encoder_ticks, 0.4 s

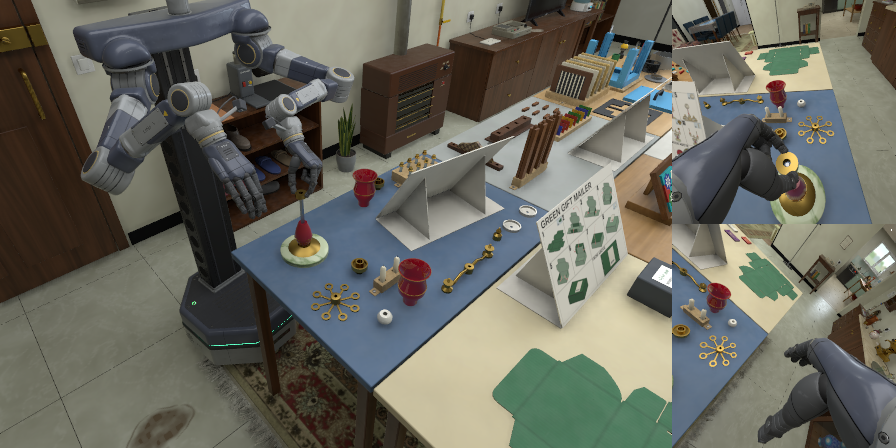R joints 44 72 -52 89 49 -94 26, 546 -259 351, 1 -1 -100, 100 0 1, 96, tips 15 -12 123, 21 106 124, 4 106 125, -13 107 122, -28 104 102. L joints 22 71 -90 100 33 -74 107, 489 -30 227, 12 -43 -89, -96 -28 1, 16, tips 15 -24 124, 15 -66 125, 6 -45 63, -10 -42 56, -22 -42 51. Torso joints 646. Base. Camera 1230 -719 917, -52 58 -63, 75 66 0
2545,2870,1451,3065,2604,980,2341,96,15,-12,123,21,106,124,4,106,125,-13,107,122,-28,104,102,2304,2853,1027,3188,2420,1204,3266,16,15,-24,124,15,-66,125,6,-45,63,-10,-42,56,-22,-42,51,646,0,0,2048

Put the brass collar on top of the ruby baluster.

2545,2870,1451,3066,2604,980,2342,96,15,-12,123,21,106,124,4,106,125,-13,107,122,-28,104,102,2305,2839,1015,3182,2403,1215,3271,1,16,-38,121,17,-53,122,7,-45,63,-11,-42,57,-22,-42,51,646,0,0,2048
